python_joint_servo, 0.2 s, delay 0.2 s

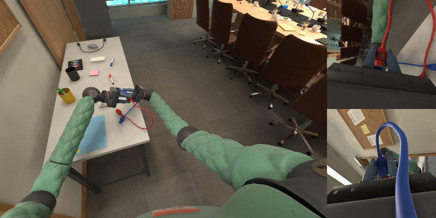R joints 38 0 -16 41 130 -96 -5, 876 37 169, -15 85 51, -20 47 -86, 27. L joints 26 20 -28 93 76 -69 -137, 802 15 175, 14 -85 -51, -20 47 -86, 27. Torso joints 872. Base. Camera 141 -19 826, 62 -17 -76, -27 -96 0
right.servo_j([0.655, -0.007, -0.286, 0.718, 2.264, -1.668, -0.085])
right.gripper.move(0.027)
left.servo_j([0.457, 0.345, -0.491, 1.624, 1.334, -1.196, -2.396])
left.gripper.move(0.027)
torso.move(0.872)
base.move(0.000, 0.000, 0.000)

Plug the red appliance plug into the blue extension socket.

right.servo_j([0.645, -0.007, -0.280, 0.730, 2.275, -1.679, -0.075])
right.gripper.move(0.000)
left.servo_j([0.458, 0.340, -0.481, 1.604, 1.362, -1.192, -2.435])
left.gripper.move(0.000)
